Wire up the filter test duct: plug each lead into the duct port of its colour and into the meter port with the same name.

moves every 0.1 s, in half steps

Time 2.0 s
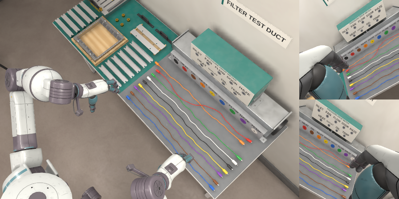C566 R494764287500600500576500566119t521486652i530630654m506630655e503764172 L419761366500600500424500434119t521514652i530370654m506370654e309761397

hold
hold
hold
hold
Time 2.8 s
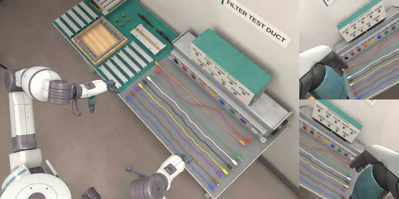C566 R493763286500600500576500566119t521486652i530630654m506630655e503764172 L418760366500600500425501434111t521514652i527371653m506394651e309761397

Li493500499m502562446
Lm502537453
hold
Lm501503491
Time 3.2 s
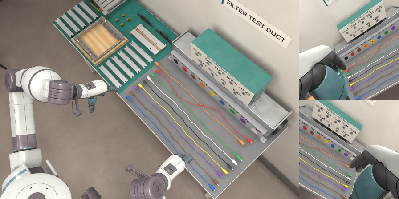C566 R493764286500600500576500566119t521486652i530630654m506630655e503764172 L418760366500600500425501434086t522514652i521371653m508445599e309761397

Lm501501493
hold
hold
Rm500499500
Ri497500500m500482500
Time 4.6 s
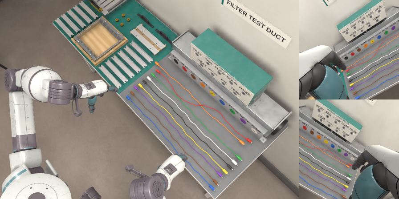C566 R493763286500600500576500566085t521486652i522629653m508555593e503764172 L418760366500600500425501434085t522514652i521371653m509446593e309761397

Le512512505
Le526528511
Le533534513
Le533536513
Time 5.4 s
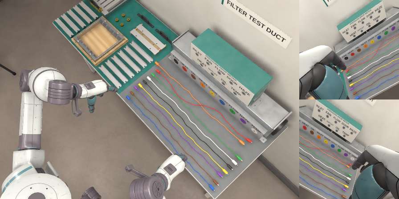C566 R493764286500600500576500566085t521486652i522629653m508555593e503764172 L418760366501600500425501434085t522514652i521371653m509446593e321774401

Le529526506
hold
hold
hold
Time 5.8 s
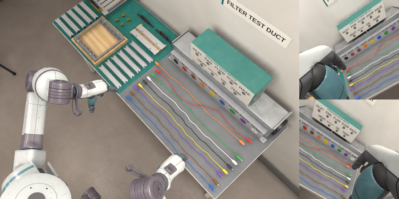C566 R493764286500600500576500566085t521486652i522629653m508555593e503764172 L418760366500600500425501434085t522514652i521371653m509446593e325777401

hold
hold
hold
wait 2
R498502504503500503500
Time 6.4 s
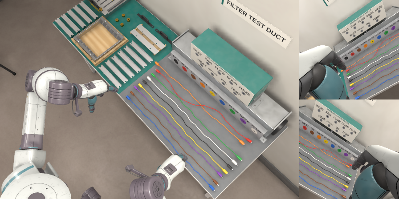C566 R493763286500600500576500566085t521486652i522629653m508555593e503764172 L418760366500600500425501434085t522514652i521371653m509446593e325777401

R498508510504502504500
R501514516505504509500
R500516521508506512500
R497518527511506515500
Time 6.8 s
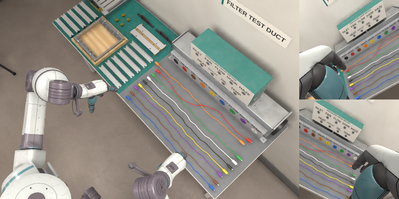C566 R492766290493600505577502563085t521486652i522629653m508555593e504765172 L418760366500600500425500434085t522514652i521371653m509446593e325777401

R496524531513508518500e503514497
R497528535516510523500e503516497
R497530538518512526500e504522496
R495532542518514529500e506522500
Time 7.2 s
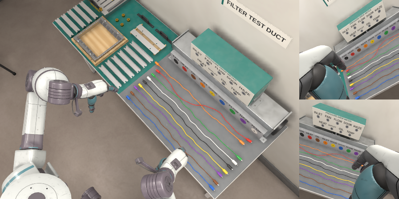C566 R491772299477596517581509558085t521486652i522629653m508555593e505769172 L418760366500600500425501434085t522514652i521371653m509446593e325777401

R495536545519516534500e506526497
R496536549521518538500e506528497
R495538551522520542500e506532497
R496538552522522545500e506532497
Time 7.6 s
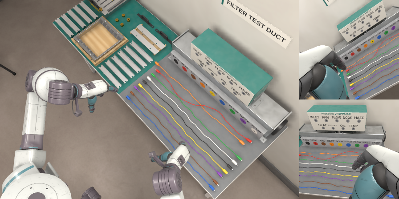C566 R488779310456583534584525549085t521486652i522629653m508555593e506774173 L418760366500600500425500434085t522514652i521371653m509446593e326777401

R497538554523526549500e506536497
R500538554521528554500e505534493
R502540552520530558500
R509538551521534562500
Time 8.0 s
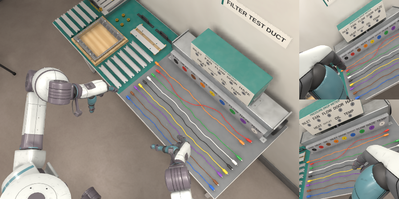C566 R488786322438555556578550538085t521486652i522629653m508555593e507781172 L418760366500600501425501434085t522514652i521371653m509446593e325777401

R514542549519536566500e503546492
R520542546518538570500e502544490
R526544544517540573500e501544489
R533548540516542577500e499542487
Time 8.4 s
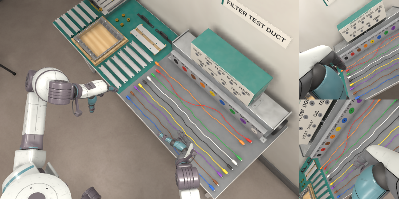C566 R492793333439514578553581527085t521486652i522629653m508555593e508791171 L418760366500600500425501434085t522514652i521371653m509446593e326777401

R542552532516542580500e497540484
R550558525513544583500
R558564520513544586500
R563572513512546588500
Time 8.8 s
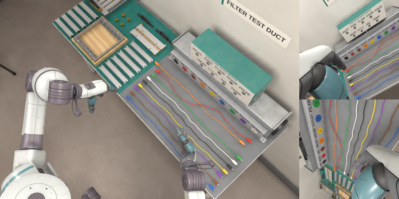C566 R504803339469477592505596526085t521486652i522629653m508555593e507800169 L418760366500600500425501434085t522514652i521371653m509446593e325777401

R567572509514546590500
R565554509520542587500
R560520513527538581500
R554476518535534568500
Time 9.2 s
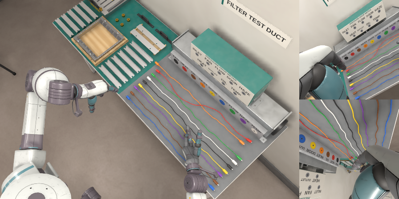C566 R519810341518458589459579546085t521486652i522629653m508555593e507809167 L418760366500600500425501434085t522514652i521371653m509446593e325777401

R550440525540532556500
R548420524541530549500e511490533
R553418517542532546500e511494536
R558430510539532546500e511496539
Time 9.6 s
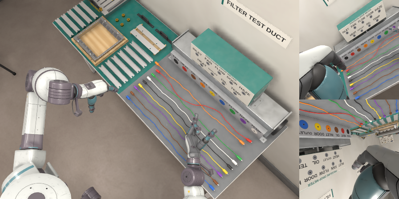C566 R532795344553448567450544575085t521486652i522629653m508555593e508809174 L418760366500600500425500434085t522514652i521371653m509446593e325777401

R561442502535534544500e509498537
R558456496532534544500e508502539
R559472490527536545500e508500539
R555486486526536544500e508496539
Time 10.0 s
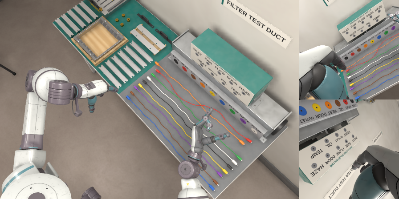C566 R546787342582459539462511592085t521486652i522629653m508555593e510809181 L418760366500600501425500434085t522514652i521371653m509446593e325777401

R550500484523536544500
R545510481519536542500
R537520478515536543500e505496536
R528528475511534542500e504494534
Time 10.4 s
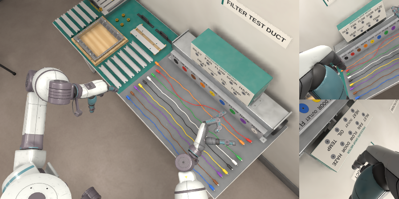C566 R555791337597481515483491598085t521486652i522629653m508555593e511809189 L418760366500600500425500434085t522514652i521371653m509446593e326777401

R520532474508534539500e504494534
R514538471507532537500e504494534
R510542469507532534500e503498530
R505544466505532533500e501500528
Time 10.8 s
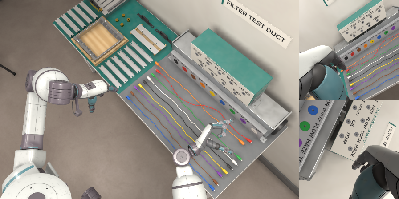C566 R560802329599510489512484598085t521486652i522629653m508555593e512808195 L418760366500600500425500434085t522514652i521371653m509446593e326777401

R500546465504532531500e502500523
R498546462504530529500e500506521
R496544460506530527500e501506516
R496542460506528524500e501502513
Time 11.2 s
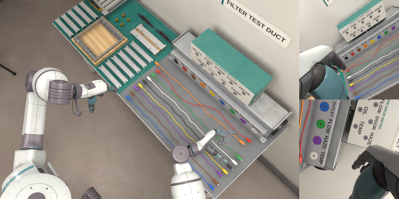C566 R559813319590531469536485592085t521486652i522629653m508555593e512809199 L418760366500600500425500434085t522514652i521371653m509446593e325777401

R493538463505526520500e499506511
R492532464502524517500e499506511
R490528468502524514500e499506511
R490528471502520514500e499506511
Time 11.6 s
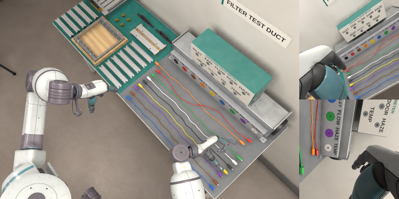C566 R557821311579542456553488584085t521486652i522629653m508555593e512811200 L418760366500600500425500434085t522514652i521371653m509446593e325777401

R490522477502518511500e500504508
R491518478501516510500e501500507
R491514484501512507500
R494512487500510506500
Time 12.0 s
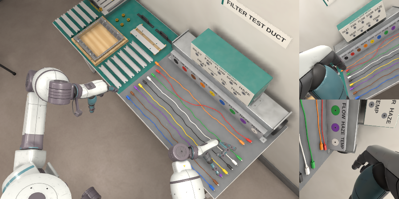C566 R555825307572547449562491578085t521486652i522629653m508555593e512811201 L418760366500600500425500434085t522514652i521371653m509446593e326777402

R496506493
R499504496500504503500
hold
hold
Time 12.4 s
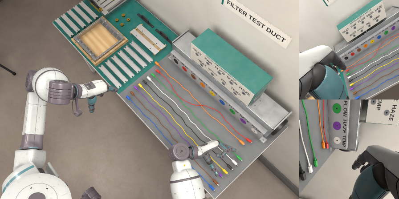C566 R554825306570549447564492577085t521486652i522629653m508555593e512812202 L418760366500600500425500434085t522514652i521371653m509446593e326777401

hold
hold
R504502507t500502501i499491502 L512514513503500503500t500498501i500509502e487490498
R511504515t500505501i500487502 L525528528508500506500t500495501i500512502e480480496
R514506522t500508501i500486501 L535540541512500508500t500492501i500513501e480480496
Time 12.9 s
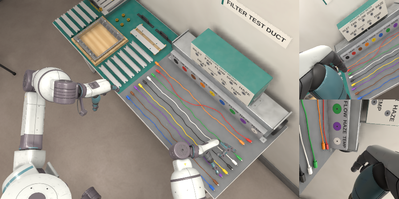C566 R556826308570549447564492577077t522489652i522618654m508555593e512812203 L421764370497600504425501434077t522511652i521381655m509446593e324775401

R517506525t500511501i500489500 L543548548514500509500t500489501i500511500e482474495
R518512529t500512501i500490500 L549560558516500512500t500488501i500510500e495476494
R522510534500502500500t500507499i500490500 L555562564519500512500i500510500e513496499
R525510537t500505498i500489500 L557566567519500512500t500495499i500511500e530514503
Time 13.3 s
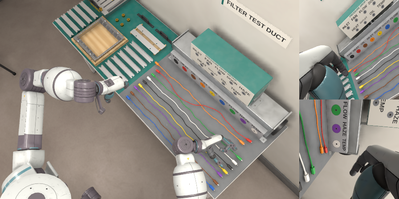C566 R560828314569549446565493576057t522502654i522604654m508555593e512812209 L431776382488598516425501434057t522498654i522395654m509446593e323771400

R526514541t500506499i500489500 L557568567519498512500t500494499i500511500e540516502
R528512542t500509500i500489500 L559568565521500514500t500492499i500511500e538518503
R529512544501500499500t500510500i501490500 L558568564522500512500t500490500i501511500e544518501
R530512545t500511500i501490500 L556568565522500512500t500490500i501511500e541518501
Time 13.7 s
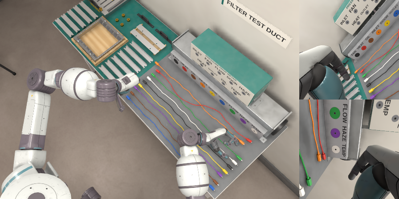C566 R566830323568549446565492575040t522513653i522591654m508555593e511813218 L443789396478593528425502434040t522488653i522409655m509446593e332775401

R530516545500500500500t500511500i501489500 L557570567521500514500t500489500i501510500e543516499
R532516547t500511500i501490500 L559568565521500514500t500489500i501510500
R530516545501502499500t500511500i500496500 L559568565522500512500t499489500i500504500
R530520543t500510500i500497500 L558570564522500512500t499489500i500504500
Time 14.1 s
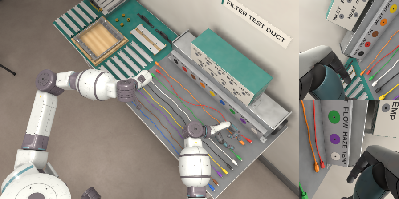C566 R572833333568549445567492574021t521526653i523581655m508555593e509814228 L454803411468586541425504434021t521474653i523419655m509446593e342778400

R530518543t500510500 L557568567521500514500t500489500e553516493
R532522541t500499500i500499500e491502546 L557570567519502512500t500498500i500503500e553516493
R532524541500500500500t500507498i501490498m500500499 L557568567521502514500t501488497i502514496m500500498e553520490
R532524538t500501500i500499500m500500501 L557568567522500512500t500498500i500499500m499500500e559526487
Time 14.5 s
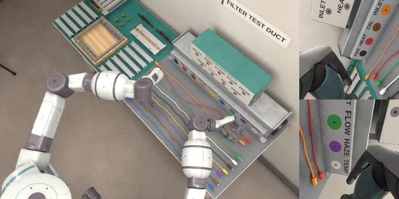C566 R579838341567549444567492574012t522533652i524575654m508555592e507814238 L466816425459576551425505434006t522463652i524428653m509446592e353782398

R529530533t500504501m500500501 L556570565522500512500i500498500
R530536527 L555574564521502514500t501491498i501506498m500500499
R527534521501500499500t500504499i500497499m500500499 L555574564521502514500t500500501i499497501m500500501
R522534512t501515496i502485496m500500496 L546582560521502514500t500497500i499499501m500500501
